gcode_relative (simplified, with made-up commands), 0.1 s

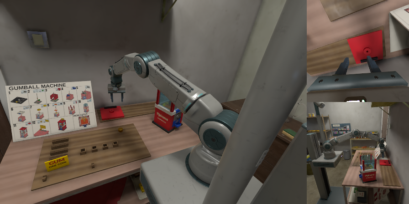R 770 149 134, 17 -7 -98, 24 97 -3, 55. Base. Camera -167 377 615, 78 -43 -45, -44 -89 9

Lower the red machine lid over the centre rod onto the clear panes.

G91 G1 X8.2 Y8.9 Z-15.1 A0.0 B-1.0 C-1.1 S55.3
